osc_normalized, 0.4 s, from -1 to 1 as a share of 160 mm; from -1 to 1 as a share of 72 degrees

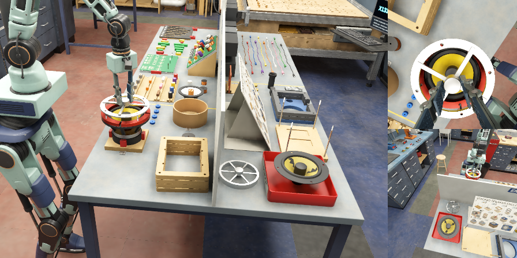R 397 5 199, 0 1 -100, -69 -73 -1, 34. Base. Camera 757 -1196 831, -6 85 -53, 99 10 4

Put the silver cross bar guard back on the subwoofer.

[0.009, -0.008, -0.033, 0.000, 0.000, 0.000, 0.64, 0.000, 0.000, 0.000]
